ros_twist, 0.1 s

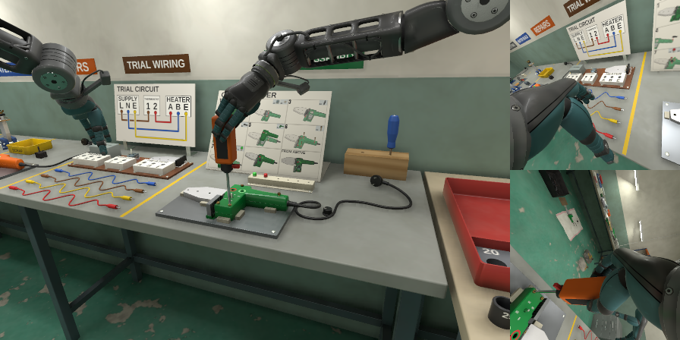R 97 -7 233, 24 54 -80, -87 49 7, 36, tips 10 20 124, 23 70 125, 7 72 125, -10 43 56. L 223 300 195, 5 -14 -99, -97 -25 -1, 96, tips 15 12 123, 21 -106 124, 4 -106 125, -13 -107 122. Base. Camera -571 6 399, 93 -10 -36, -13 -99 -4

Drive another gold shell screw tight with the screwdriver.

right_twist: {linear: {x: 0.000, y: 0.000, z: 0.000}, angular: {x: 0.00, y: 0.00, z: 0.00}}
right_gripper: {position: 0.021}
right_thumb: {thumb_x: 0.000, thumb_y: 0.000, thumb_z: 0.000}
right_index: {index_x: 0.000, index_y: 0.000, index_z: 0.000}
right_middle: {middle_x: 0.000, middle_y: 0.000, middle_z: 0.000}
right_ring: {ring_x: 0.000, ring_y: 0.000, ring_z: 0.000}
left_twist: {linear: {x: 0.000, y: 0.000, z: 0.000}, angular: {x: 0.00, y: 0.00, z: 0.00}}
left_gripper: {position: 0.096}
left_thumb: {thumb_x: 0.000, thumb_y: 0.000, thumb_z: 0.000}
left_index: {index_x: 0.000, index_y: 0.000, index_z: 0.000}
left_middle: {middle_x: 0.000, middle_y: 0.000, middle_z: 0.000}
left_ring: {ring_x: 0.000, ring_y: 0.000, ring_z: 0.000}
cmd_vel: {linear: {x: 0.000, y: 0.000}, angular: {z: 0.00}}
